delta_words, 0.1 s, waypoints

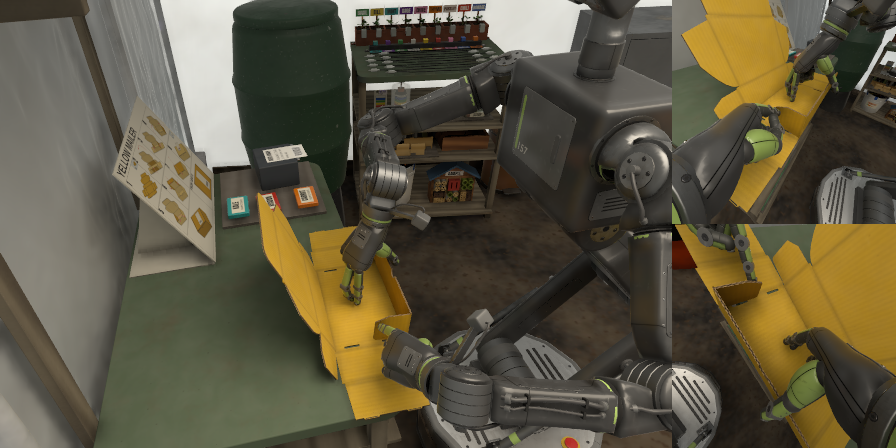R 57 688 738, 24 95 19, -75 31 -58, 96, tips 15 -12 122, 24 106 124, 6 106 126, -10 40 66, -21 39 60. L 117 683 554, 27 74 61, 86 11 -50, 0, tips 26 -83 88, 21 -117 119, 5 -37 69, -9 -34 63, -20 -35 59. Base. Camera 1504, -2 59 81, 100 3 0

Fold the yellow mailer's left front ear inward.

R right 2 down 8 away 1 tipaway 1 tipright 2t500501501i500501500m503515497r500500501l500500500 L left 9 up 12 away 26 tipnear 8 cw 14 tipright 9t500499499i501507503m500500501r500500500l500500500 B500500500
